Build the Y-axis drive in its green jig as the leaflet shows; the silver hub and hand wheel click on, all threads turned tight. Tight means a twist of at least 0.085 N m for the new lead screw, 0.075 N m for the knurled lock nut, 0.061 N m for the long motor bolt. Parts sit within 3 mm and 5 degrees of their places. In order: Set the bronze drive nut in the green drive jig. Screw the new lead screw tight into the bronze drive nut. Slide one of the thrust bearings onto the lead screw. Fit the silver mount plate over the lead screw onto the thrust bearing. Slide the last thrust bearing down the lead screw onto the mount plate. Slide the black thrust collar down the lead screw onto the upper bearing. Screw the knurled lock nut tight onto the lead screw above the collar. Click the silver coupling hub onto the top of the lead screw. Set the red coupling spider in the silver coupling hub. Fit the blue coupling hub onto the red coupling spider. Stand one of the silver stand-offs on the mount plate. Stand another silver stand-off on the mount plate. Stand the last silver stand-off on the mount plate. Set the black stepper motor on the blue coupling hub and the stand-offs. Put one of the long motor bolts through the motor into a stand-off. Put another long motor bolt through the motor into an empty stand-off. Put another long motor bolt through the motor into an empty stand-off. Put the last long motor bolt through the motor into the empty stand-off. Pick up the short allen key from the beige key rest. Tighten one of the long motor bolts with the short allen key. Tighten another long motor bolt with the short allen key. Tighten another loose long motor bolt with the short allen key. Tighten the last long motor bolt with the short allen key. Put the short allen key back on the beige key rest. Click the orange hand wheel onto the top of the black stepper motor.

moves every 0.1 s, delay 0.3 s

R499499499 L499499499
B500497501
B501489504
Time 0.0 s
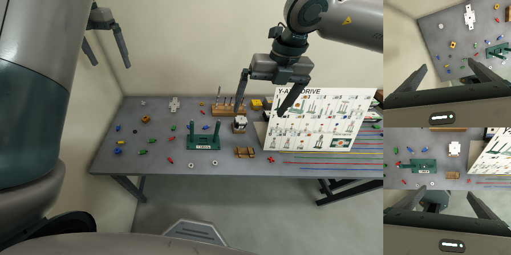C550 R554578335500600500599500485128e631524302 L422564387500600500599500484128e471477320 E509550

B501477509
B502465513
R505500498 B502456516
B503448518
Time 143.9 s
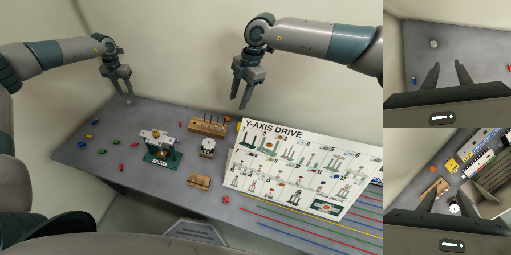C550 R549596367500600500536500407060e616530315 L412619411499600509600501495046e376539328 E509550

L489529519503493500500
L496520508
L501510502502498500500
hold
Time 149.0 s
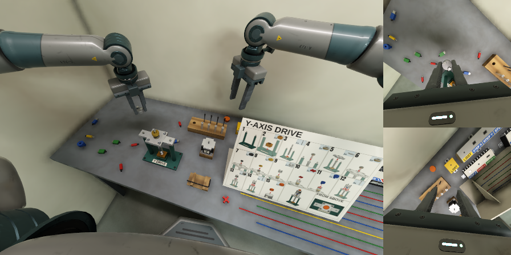C550 R549596367500600500536500407060e616530315 L446603363493599513586500551029e371528323 E509550

L537471447499491500500
L531481456499492500500
L523494466499494500500
L515506479e518496510
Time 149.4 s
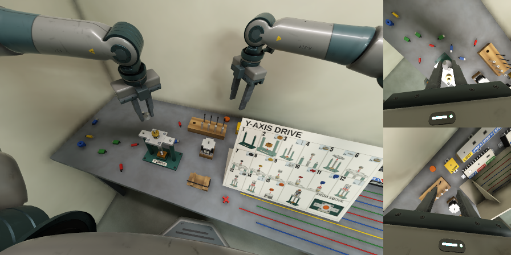C550 R549596367500600500536500407060e616530315 L459593343491599512580499561029e379518326 E509550

L508513489e511502507
L503512495
hold
hold
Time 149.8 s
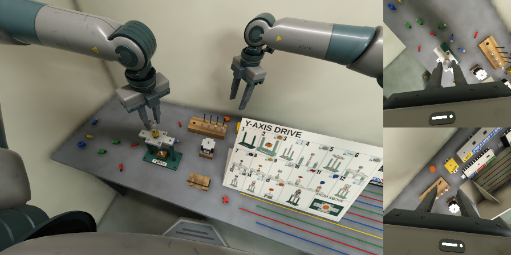C550 R549596367500600500536500407060e616530315 L466591333491599511576500566029e388513331 E509550

hold
hold
hold
L500500500
hold
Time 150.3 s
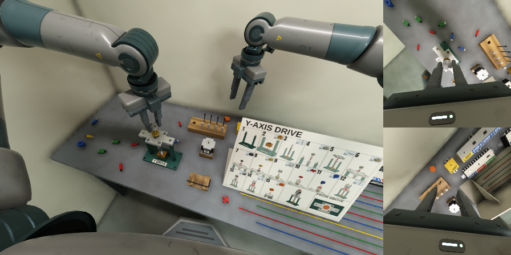C550 R549596367500600500536500407060e616530315 L467593332491599511575500566029e389513331 E509550

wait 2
L499503498
L499506498
L499508498
L499507498
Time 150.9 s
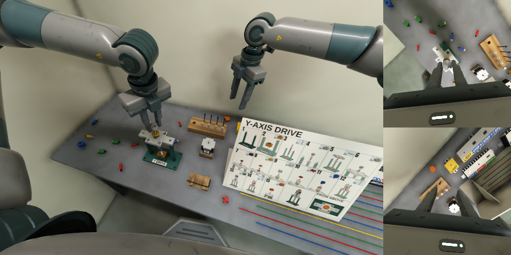C550 R549596367500600500536500407060e616530315 L467594333491599511575500566029e389513331 E509550

L500505498
L500504499
hold
hold
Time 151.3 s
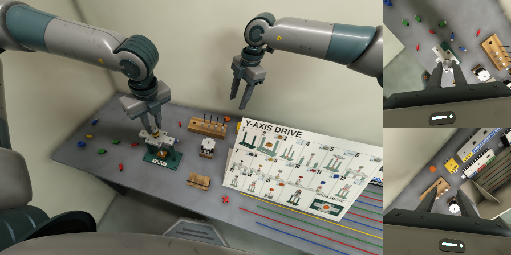C550 R549596367500600500536500407060e616530315 L466597332491599510575500566029e389515332 E509550

hold
L500503498
L500507498
L500510499
L501511499
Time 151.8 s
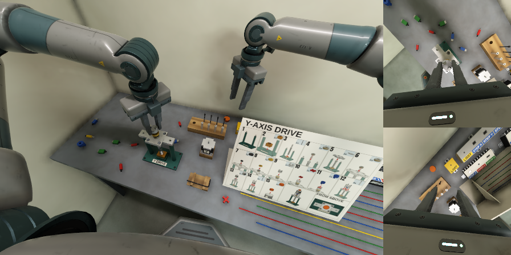C550 R549596367500600500536500407060e616530315 L466598332491599511575500566029e389516332 E509550

L501511499
L500514498
L500514499499499500500
hold
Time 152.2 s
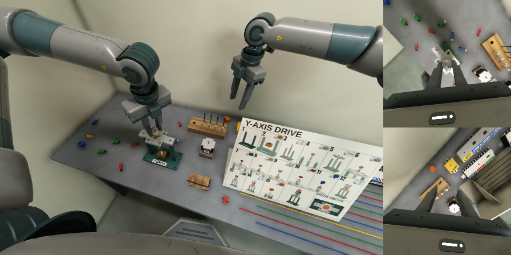C550 R549596367500600500536500407060e616530315 L466600332491599511575500566029e389517333 E509550

hold
hold
L499507499
L499504499
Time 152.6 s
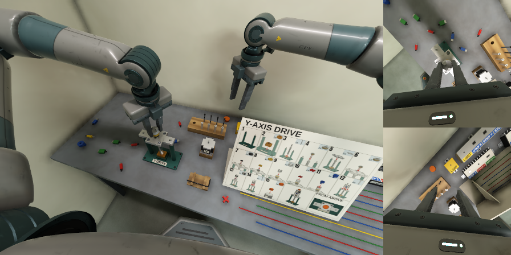C549 R549596368500600500536500407060e616530316 L466601333490599511575500566029e390518334 E509550

L499501499
L500498499
L500497498
hold
hold
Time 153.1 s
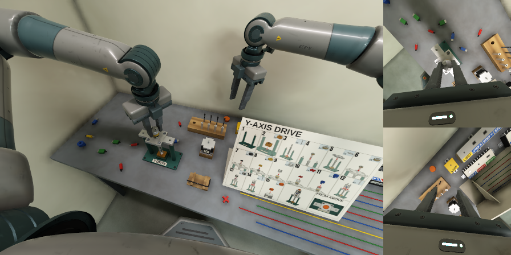C549 R549596368500600500536500407060e616530315 L466601333490599511575500566029e390518334 E509550

hold
L500499499
hold
L500500499
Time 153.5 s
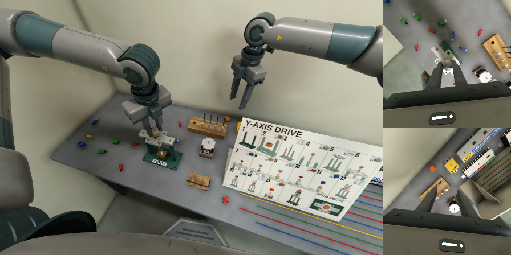C550 R549596367500600500536500407060e616529315 L466600332491599510575500566029e390518333 E509550

L500502499
L500502499500500500512
hold
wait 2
L501498499
